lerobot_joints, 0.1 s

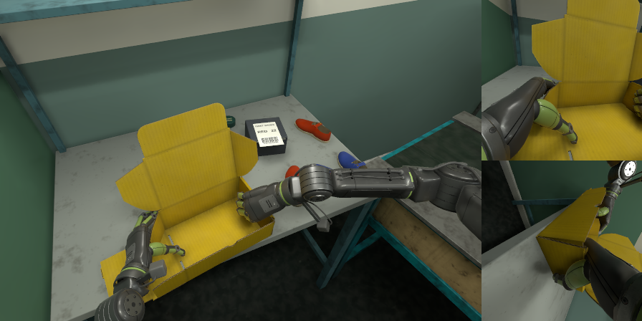R joints 62 35 -77 102 50 -45 -43, 540 -39 26, 70 -5 -71, -10 98 -17, 14, tips 15 28 125, 21 59 126, 4 56 126, -13 52 122, -28 54 109. L joints 10 12 6 101 52 -50 8, 557 182 34, 36 -69 -62, -92 -18 -34, 96, tips 14 11 122, 22 -108 124, 4 -106 125, -13 -107 122, -28 -104 102. Torso joints 359. Base. Camera 150 196 657, 63 -33 -71, -46 -89 1
{"right_j1.pos": 62.4, "right_j2.pos": 35.1, "right_j3.pos": -77.3, "right_j4.pos": 102.1, "right_j5.pos": 50.3, "right_j6.pos": -45.3, "right_j7.pos": -43.3, "right_grip.pos": 15, "right_thumb_x.pos": 14.8, "right_thumb_y.pos": 28.4, "right_thumb_z.pos": 124.7, "right_index_x.pos": 20.8, "right_index_y.pos": 59.4, "right_index_z.pos": 126.1, "right_middle_x.pos": 4.1, "right_middle_y.pos": 55.9, "right_middle_z.pos": 125.7, "right_ring_x.pos": -12.5, "right_ring_y.pos": 52.5, "right_ring_z.pos": 121.9, "right_little_x.pos": -27.6, "right_little_y.pos": 54.0, "right_little_z.pos": 109.4, "left_j1.pos": 10.2, "left_j2.pos": 11.9, "left_j3.pos": 6.1, "left_j4.pos": 101.1, "left_j5.pos": 52.4, "left_j6.pos": -50.1, "left_j7.pos": 8.1, "left_grip.pos": 100, "left_thumb_x.pos": 14.0, "left_thumb_y.pos": 11.5, "left_thumb_z.pos": 121.8, "left_index_x.pos": 21.6, "left_index_y.pos": -107.6, "left_index_z.pos": 123.5, "left_middle_x.pos": 3.7, "left_middle_y.pos": -106.2, "left_middle_z.pos": 125.3, "left_ring_x.pos": -12.5, "left_ring_y.pos": -106.9, "left_ring_z.pos": 121.5, "left_little_x.pos": -28.1, "left_little_y.pos": -104.4, "left_little_z.pos": 102.2, "t1.pos": 359.1, "forward.pos": 0.0, "left.pos": 0.0, "turn_left.pos": 0.0}

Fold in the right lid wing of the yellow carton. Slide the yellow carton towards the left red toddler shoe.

{"right_j1.pos": 61.6, "right_j2.pos": 35.4, "right_j3.pos": -77.5, "right_j4.pos": 101.8, "right_j5.pos": 48.6, "right_j6.pos": -44.4, "right_j7.pos": -43.4, "right_grip.pos": 0, "right_thumb_x.pos": 18.8, "right_thumb_y.pos": 61.4, "right_thumb_z.pos": 111.7, "right_index_x.pos": 19.8, "right_index_y.pos": 39.4, "right_index_z.pos": 118.1, "right_middle_x.pos": 4.1, "right_middle_y.pos": 47.9, "right_middle_z.pos": 121.7, "right_ring_x.pos": -11.5, "right_ring_y.pos": 48.5, "right_ring_z.pos": 119.9, "right_little_x.pos": -27.4, "right_little_y.pos": 53.5, "right_little_z.pos": 109.3, "left_j1.pos": 12.6, "left_j2.pos": 12.4, "left_j3.pos": 5.4, "left_j4.pos": 104.2, "left_j5.pos": 42.5, "left_j6.pos": -59.4, "left_j7.pos": 18.9, "left_grip.pos": 100, "left_thumb_x.pos": 7.3, "left_thumb_y.pos": 16.2, "left_thumb_z.pos": 119.6, "left_index_x.pos": 22.2, "left_index_y.pos": -105.2, "left_index_z.pos": 124.7, "left_middle_x.pos": 3.9, "left_middle_y.pos": -106.9, "left_middle_z.pos": 125.3, "left_ring_x.pos": -12.6, "left_ring_y.pos": -106.9, "left_ring_z.pos": 121.5, "left_little_x.pos": -28.1, "left_little_y.pos": -104.4, "left_little_z.pos": 102.2, "t1.pos": 358.9, "forward.pos": 0.0, "left.pos": 0.0, "turn_left.pos": 0.0}
